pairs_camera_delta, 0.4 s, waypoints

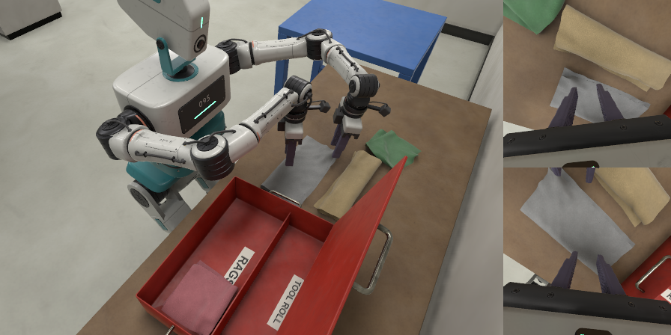R 120 -36 1095, 0 65 76, -4 76 -65, 42. L 276 -63 1121, -10 60 79, -7 79 -61, 42. Base. Camera 904, 1 -65 -76

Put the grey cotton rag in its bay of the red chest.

R: position x=+7 y=-9 z=+68 rotation rx=-1.0 ry=+19.0 rz=+18.0 | L: position x=-36 y=+65 z=+4 rotation rx=+2.2 ry=+6.2 rz=+26.9 | base forward=+0 left=+0 turn_left=+0.0
